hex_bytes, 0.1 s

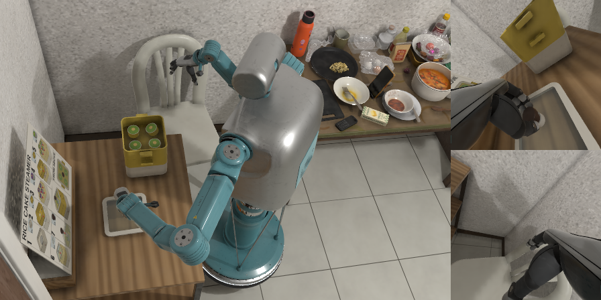R -5 1492 1416, 0 100 0, -88 0 47, 96, tips 15 -12 123, 21 106 124, 4 106 125. L -184 1566 820, -1 100 -1, 49 0 -87, 26, tips 15 -22 124, 24 -63 126, 6 -63 126. Base. Camera 1624, 9 81 57, 99 -12 0

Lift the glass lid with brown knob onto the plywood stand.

800800800800800800000800800800800800800800800800800800800800800800DDF7F98968208087A78198007BA819800800800
